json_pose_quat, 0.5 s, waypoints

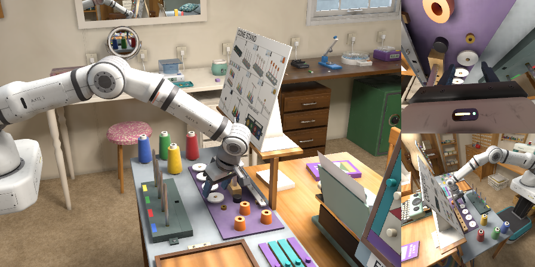R 689 -176 49, -14 41 -90, -94 -33 0, 63. Camera 355 -1150 671, 26 88 -39, 95 -30 -3
{"arm": {"position": [0.689, -0.176, 0.049], "rotation": [0.130, -0.795, 0.563, 0.183], "gripper": 0.063}}

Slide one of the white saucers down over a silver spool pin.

{"arm": {"position": [0.689, -0.176, 0.030]}}
